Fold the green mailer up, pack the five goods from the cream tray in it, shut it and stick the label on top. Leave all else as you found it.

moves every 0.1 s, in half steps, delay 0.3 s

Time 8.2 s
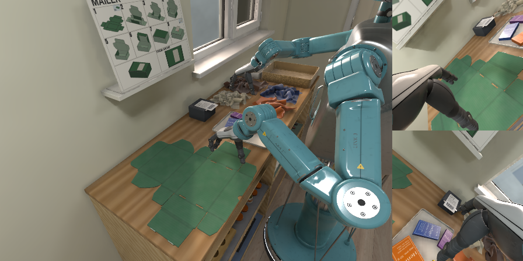C536 R550615490500600500425500566096t515488623i521606624m504606625e625579519 L522629392500600500575500434096t515512623i521394624m504394625e577600316

hold
B499503500
B498510502
B496520504
B494530505
B493540506
B491548508
B489554509
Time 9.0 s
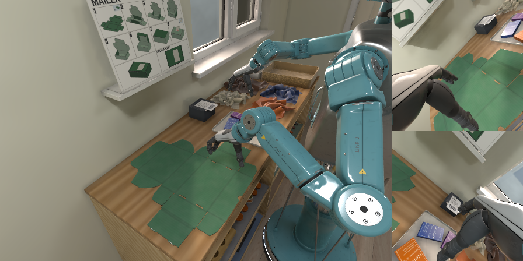C536 R547615484500600500425500566096t515488623i521606624m504606625e622579515 L519628386500600500575500434096t515512623i521394624m504394625e575600312

B488559510
B488562510
B487564511
B487565511
B487564511
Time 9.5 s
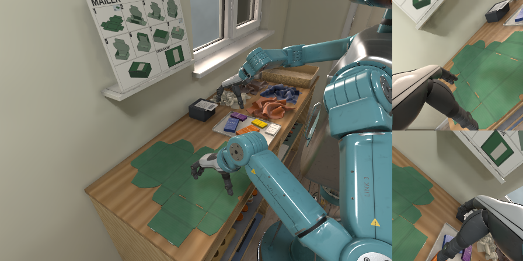C536 R530615455500600500423500563096t515488623i521606624m504606625e605579491 L506628356500600500578500437096t515512623i521394624m504394625e564600286

B488562510
B488557509
B490551508
B491545508
B493537507
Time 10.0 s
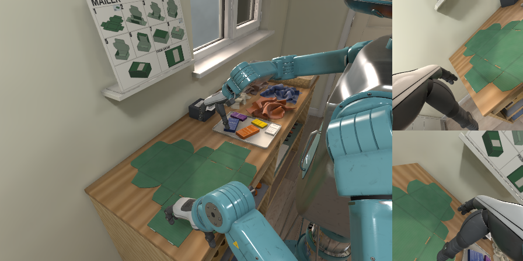C536 R510615419500600500420500560096t515488623i521606624m504606625e584579458 L490629319500600500580500440096t515512623i521394624m504394625e552600251

B495528505
B497518503
B498508501
hold
hold
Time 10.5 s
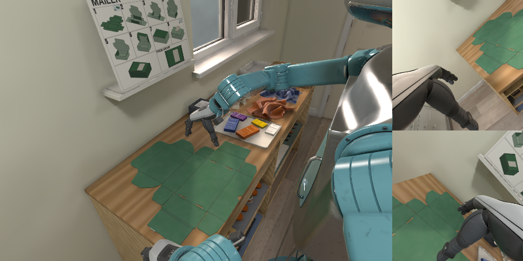C536 R499615397500600500419500558096t515488623i521606624m504606625e571579436 L482629297500600500582500442096t515512623i521394624m504394625e545600229

hold
hold
hold
hold
hold
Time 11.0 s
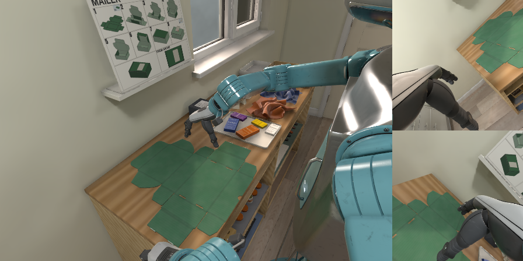C536 R499615397500600500419500558096t515488623i521606624m504606625e571579434 L482629296500600500582500442096t515512623i521394624m504394625e544600227

R500508500e501532492 L500508500e502510502
R498526500e502574480 L500524500e503530506
R500544500e501604472 L500542500e507548511
R500552500e501612470 L496554500498500498500e507558515
R500552500e501608466 L496558502e503556512
R500546500e499598466 L498554502498500498500e497546508
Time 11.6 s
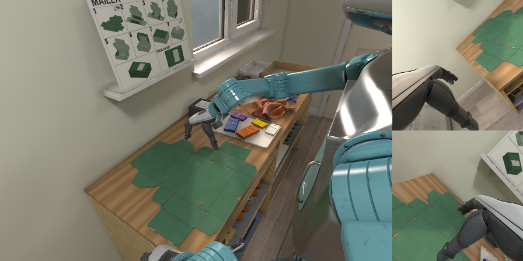C536 R499618396500600500419500558096t515488623i521606624m504606625e571586432 L482632296500600500582500442096t515512623i521394624m504394625e544602227

R500532500e493586465 L500540502498500498500e494538501
Re495560463 L500520500e494522501
hold
hold
R502500500
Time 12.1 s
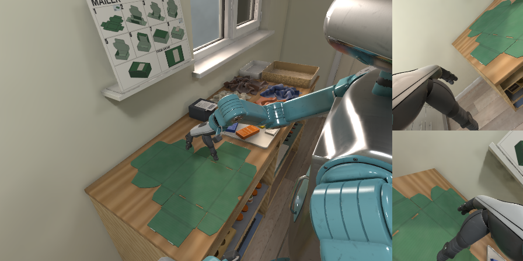C536 R499630397500600500419500558096t515488623i521606624m504606625e571613424 L481645296502600498582497442096t515512623i521394624m504394625e545615229

hold
hold
L500500500 E492500
E468499
E436497
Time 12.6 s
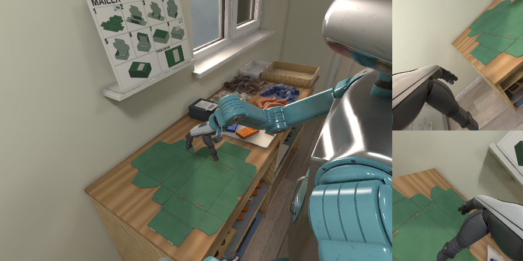C536 R499629397500600500419500558096t515488623i521606624m504606625e571616421 L481645296502600498582497442096t515512623i521394624m504394625e545616230

E405496
E386495
E384495
E401496
E434498
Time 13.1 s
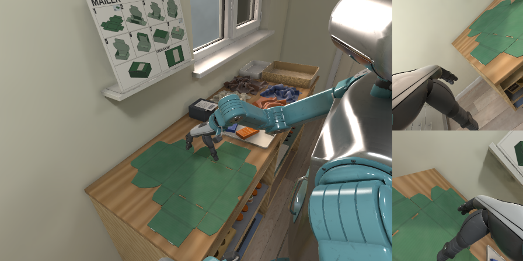C536 R499629397500600500419500558096t515488623i521606624m504606625e571616421 L481645296502600498582497442096t515512623i521394624m504394625e544616230

hold
hold
hold
hold
hold
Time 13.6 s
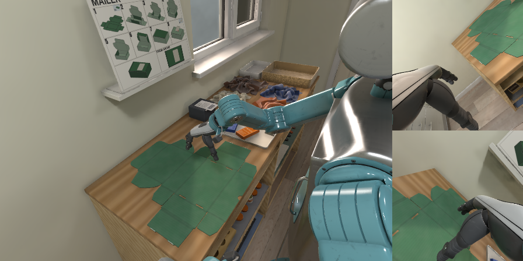C536 R499629397500600500419500558096t515488623i521606624m504606625e571616421 L481645296502600498582497442096t515512623i521394624m504394625e544616230

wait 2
Lm500503500
Li498500500m500520498
Li496500500m500547483
Li495500500m502556459
Li496500500m502541454
Lm502517466
hold
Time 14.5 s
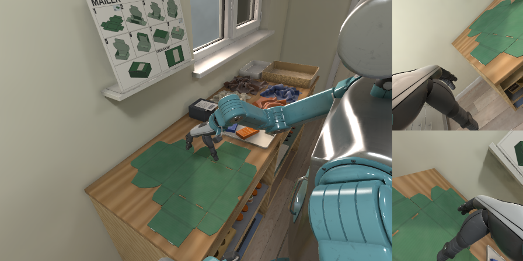C536 R499629397500600500419500558096t515488623i521606624m504606625e571616421 L481645296502600498582497442086t515512623i519395624m504428617e544616230

Lm500501495
hold
Rm500497500
Ri498500500m500480498
Ri496500500m500453483
Ri495500500m502444459
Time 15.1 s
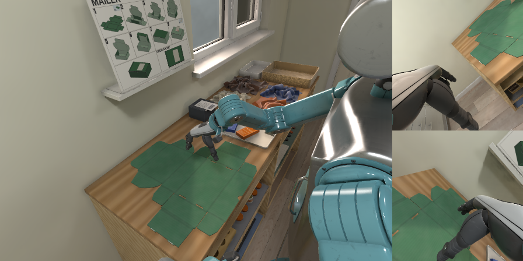C536 R499629397500600500419500558096t515488623i521606624m504606625e571616421 L481645296502600498582497442072t515512623i516395624m506457575e544616230

Rm502459454
Ri498500500m502483466
hold
Rm500499495
R500502500t500501500i499499500 Lt500499500i500504501
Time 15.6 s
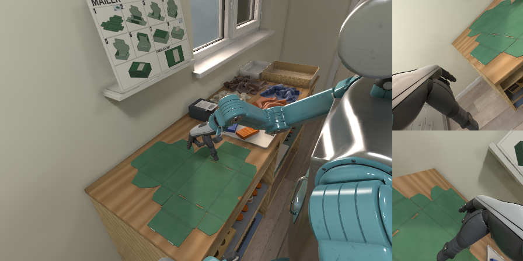C536 R499629397500600500419500558072t515488623i516604624m506545583e571616421 L481645296502600498582497442072t515512623i516395624m506457574e544616230

R517510496501496502500t500506501i499493501e514504512 L502500538500516500500i500505501
R537524490501490502500t500512501i500489501e530504535 L508502590502538499500t500497501i500503501
R552532487501484502500t500514500i500486499e539500551 L510504623502552499500t500496501
R557534486501484502500t500513496i500487492e541494554 L512504629503554500500e381498546
R557534486501484502500t500512489i500487485e541498544 L512504629503554500500e391512568
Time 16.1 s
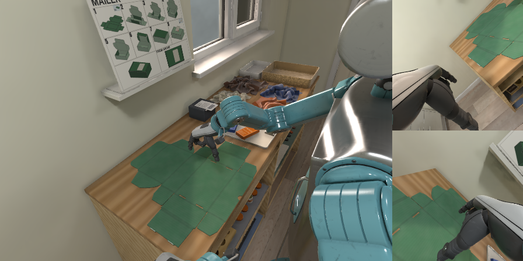C536 R502630396499600501417499556065t515491624i515601625m506543575e572616422 L481645301502600498577497436069t515511623i516399625m506457574e542616230

R557534486503484500500t501512484i501488485e547510531 L512504629503554500500e406526592
R557534486503484500500t500509486i500495491e550518521 L511504632503556500500e422536610
R557534486501484502500t500505492i501497496e550518518 L511502632503556500500e437538621
R557534486502484503500t500504497i501498499 L514502633504556499500
R557534486502484503500t500502501i501498499m500500499 L514502633504556499500
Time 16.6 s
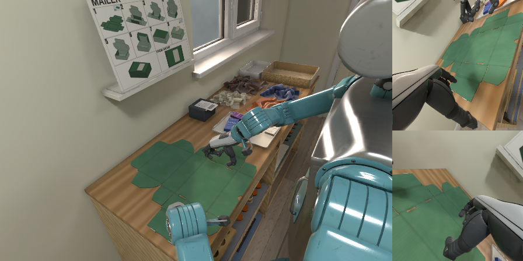C536 R516639392497600503410496544033t516513612i516578610m506543574e582617433 L484646335501600498538498408065t515507624i516398625m506457574e513618244

R557534486501484502500t500501500m501500500 L513502631503554500500
R557534486501484502500t500502499i500497499 L511502632503554500500
R548538488503486500500t500507498i500493498m500500498 L513504631503554500500
R537544490503488500500t500501499i499500500m499500500 L512506629503554500500
R523554494 L510536596503540500500
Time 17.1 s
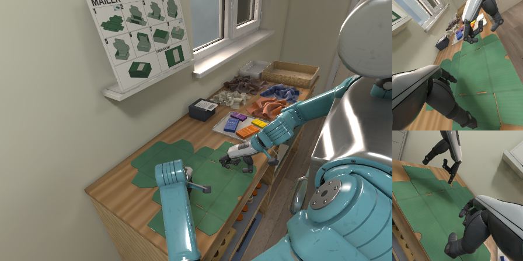C536 R531648389494600504405493530027t516517608i517576608m506543574e596621438 L487647369500600499490499401065t515507624i516398625m506457574e499624277

R509560499m500500501 L504578551503522500500
R502546499 L502576516
R500522500 L501540502
hold
hold
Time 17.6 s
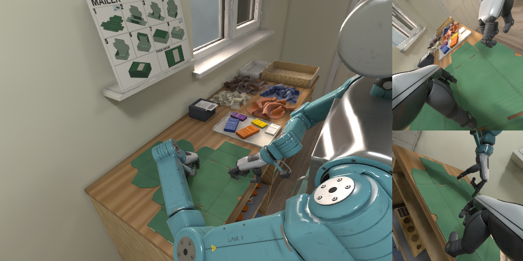C536 R538661387493600505403492523025t516519606i516575607m506543574e607625438 L489658392501600499456500410065t515507624i516398625m506457574e497620306

hold
R500504500 L501522502
R500508500 L501542504
R501510502 L502540503
R501510502 L501524502
